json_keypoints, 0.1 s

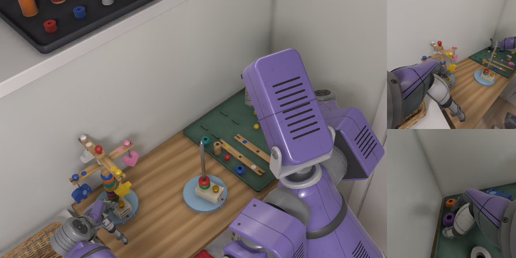R 584 -589 18, 67 -31 -67, -42 -91 0, 31, tips 15 15 124, 15 79 126, 6 44 74, -10 40 66. L 423 323 267, -25 -43 -87, -87 50 0, 96, tips 15 12 123, 21 -106 124, 4 -106 125, -13 -107 122. Base. Camera -219 680 1344, 47 -50 -72, -77 -63 -6
{"right": {"points": [503.3, -551.7, 99.3, 594.6, -565.7, 18.5, 572.9, -612.3, 18.4], "thumb": [15.1, 14.7, 124.4], "index": [15.0, 78.5, 125.6], "middle": [6.4, 43.7, 74.0], "ring": [-9.9, 40.4, 65.6]}, "left": {"points": [452.6, 374.5, 371.1, 372.4, 351.8, 267.1, 472.8, 293.7, 267.0], "thumb": [15.1, 12.0, 123.1], "index": [21.1, -105.7, 124.2], "middle": [4.0, -106.2, 125.3], "ring": [-12.5, -106.9, 121.5]}, "base": [0.0, 0.0, 0.000]}

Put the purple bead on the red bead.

{"right": {"points": [503.4, -551.6, 99.4, 593.6, -567.9, 18.6, 574.1, -609.9, 18.5], "thumb": [15.1, 19.7, 124.4], "index": [15.0, 72.5, 125.6], "middle": [6.4, 43.6, 73.7], "ring": [-9.9, 41.0, 64.9]}, "left": {"points": [452.7, 374.5, 371.0, 372.4, 351.8, 267.0, 472.8, 293.7, 266.9]}, "base": [-0.1, 0.0, 0.000]}
